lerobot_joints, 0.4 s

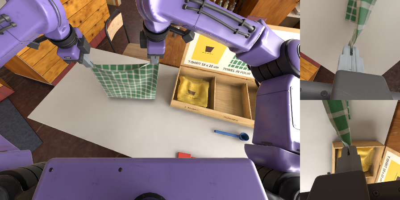R joints 104 22 105 100 -41 -132 36, 466 -16 336, 26 0 -97, 97 -1 26, 2. L joints 101 63 105 117 -41 -127 10, 465 239 316, 27 0 -96, -96 -1 -27, 3. Torso joints 701. Base. Head 0 60. Camera 117 0 639, 50 0 -87, 0 -100 0
{"right_j1.pos": 103.7, "right_j2.pos": 21.8, "right_j3.pos": 105.2, "right_j4.pos": 99.7, "right_j5.pos": -40.7, "right_j6.pos": -131.8, "right_j7.pos": 36.5, "right_grip.pos": 2, "left_j1.pos": 101.5, "left_j2.pos": 62.6, "left_j3.pos": 105.5, "left_j4.pos": 117.5, "left_j5.pos": -41.1, "left_j6.pos": -126.8, "left_j7.pos": 10.4, "left_grip.pos": 3, "t1.pos": 700.6, "forward.pos": 0.0, "left.pos": 0.0, "turn_left.pos": 0.0, "pan.pos": 0.0, "tilt.pos": 60.3}

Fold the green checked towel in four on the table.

{"right_j1.pos": 101.3, "right_j2.pos": 24.3, "right_j3.pos": 102.9, "right_j4.pos": 108.3, "right_j5.pos": -39.6, "right_j6.pos": -127.8, "right_j7.pos": 40.6, "right_grip.pos": 1, "left_j1.pos": 99.4, "left_j2.pos": 68.3, "left_j3.pos": 103.1, "left_j4.pos": 126.2, "left_j5.pos": -40.1, "left_j6.pos": -124.0, "left_j7.pos": 11.9, "left_grip.pos": 5, "t1.pos": 700.2, "forward.pos": 0.0, "left.pos": 0.0, "turn_left.pos": 0.0, "pan.pos": 0.0, "tilt.pos": 60.1}
